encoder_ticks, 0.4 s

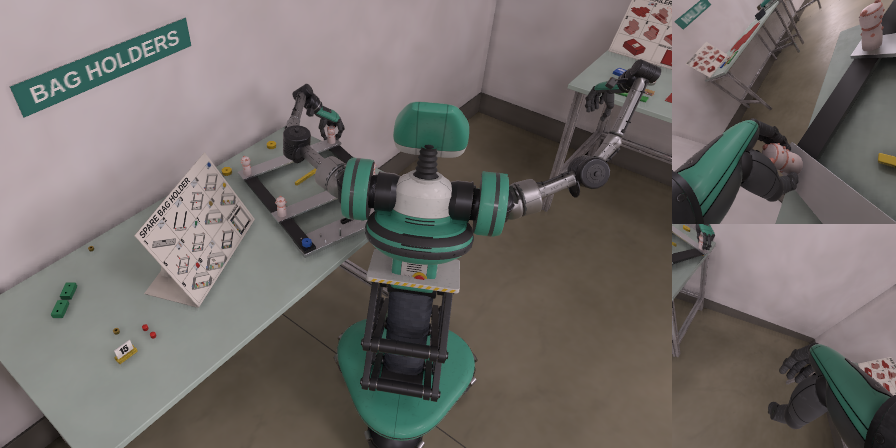R joints 128 66 -51 55 90 -116 -36, 476 -522 355, 0 1 -100, 83 56 1, 45, tips 15 17 124, 21 76 125, 4 76 125, -13 77 122, -28 79 109. L joints 114 57 -99 52 131 -83 -79, 615 405 61, -1 1 -100, -31 95 1, 31, tips 16 -24 124, 23 -71 125, 6 -70 125, -10 -43 56, -22 -42 51. Torso joints 131. Base. Camera -1289 -26 1361, 72 16 -67, 20 -98 -2
3508,2801,1470,2674,3071,728,1634,45,15,17,124,21,76,125,4,76,125,-13,77,122,-28,79,109,3342,2692,919,2636,3537,1106,1150,31,16,-24,124,23,-71,125,6,-70,125,-10,-43,56,-22,-42,51,131,0,0,2048

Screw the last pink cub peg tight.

3502,2803,1470,2676,3073,732,1634,45,15,17,124,21,76,125,4,76,125,-13,77,122,-28,79,109,3438,2878,837,3002,3255,1428,1828,45,16,-17,124,24,-77,125,7,-76,125,-10,-41,64,-21,-39,57,133,0,0,2048
